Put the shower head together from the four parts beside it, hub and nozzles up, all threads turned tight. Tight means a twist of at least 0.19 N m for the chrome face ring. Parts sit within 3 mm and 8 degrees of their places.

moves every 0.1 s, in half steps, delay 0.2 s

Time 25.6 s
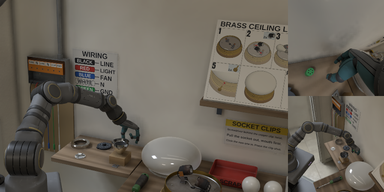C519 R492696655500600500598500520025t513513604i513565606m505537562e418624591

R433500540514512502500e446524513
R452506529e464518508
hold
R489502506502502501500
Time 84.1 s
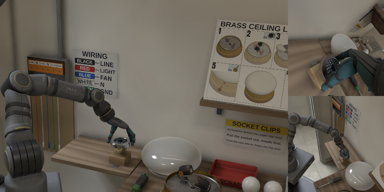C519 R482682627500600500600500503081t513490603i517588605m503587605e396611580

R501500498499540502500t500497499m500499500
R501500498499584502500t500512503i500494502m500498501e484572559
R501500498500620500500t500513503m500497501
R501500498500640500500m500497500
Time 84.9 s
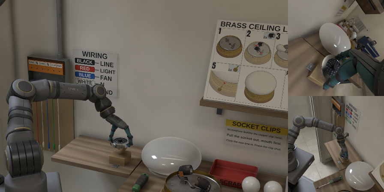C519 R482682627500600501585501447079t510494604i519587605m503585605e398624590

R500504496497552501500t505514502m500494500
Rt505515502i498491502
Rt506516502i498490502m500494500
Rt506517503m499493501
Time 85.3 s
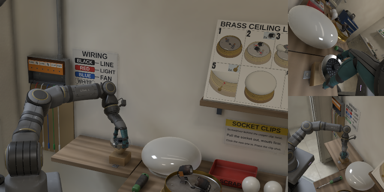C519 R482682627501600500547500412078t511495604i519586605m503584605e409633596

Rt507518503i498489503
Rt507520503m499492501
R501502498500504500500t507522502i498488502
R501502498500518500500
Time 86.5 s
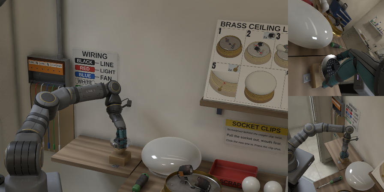C519 R482682627500600499531499405077t513495605i519585606m503584605e415636597

R499504497502502501500t501507501i499496501m500497500
R499502497502500501500t500499500i500501500m500501500
R499500497502502501500t500499500m500501500
R501496498t500499500i500501499m500502500
R501486498500504500500t500499500i500501499m500502500
R501472498502500496500t500496499i499505497m500507499
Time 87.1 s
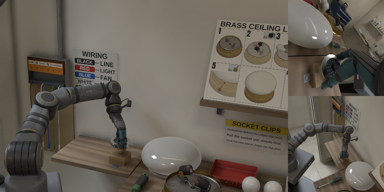C519 R482682627500600500531500405081t514492604i520587605m503585605e415635597

R496444494506492487500t500487494i499513493m500512495
R492418488511482476500t499487493i499514492m500512494
R484400477515474467500i499508495m500509494e396434464
R475396469517470464500t497496497m500505497
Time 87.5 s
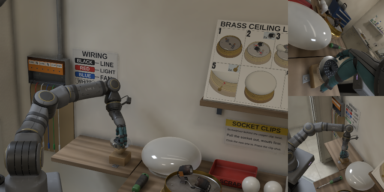C519 R482678627503600501531500405081t514485601i519595601m503594603e414634596

R473410463517468462500t500499499
R473430463517470462500
R482458472512476473500
R490478482
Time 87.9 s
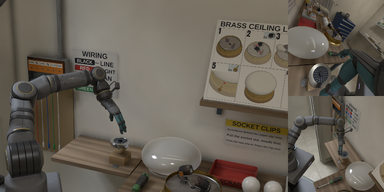C519 R479663623520597512546501411081t512479597i518600597m503601599e398624590

R497492492501494492500
R502498496
hold
hold
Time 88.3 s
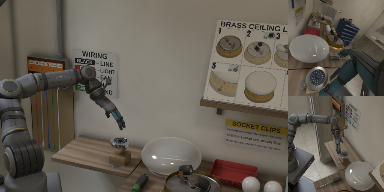C519 R477659621529594518553500415081t513479597i518600597m503601599e387621584

hold
hold
hold
hold
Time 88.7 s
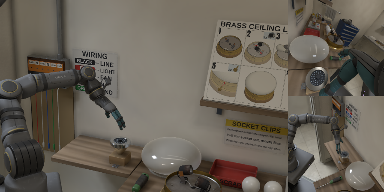C519 R477659621529594518553500415081t513479597i518600597m503601599e387621584

hold
hold
hold
hold
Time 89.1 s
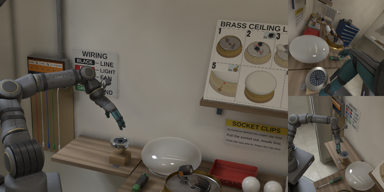C519 R477659621529594518553500415081t513479597i518600597m503601599e387621584

done
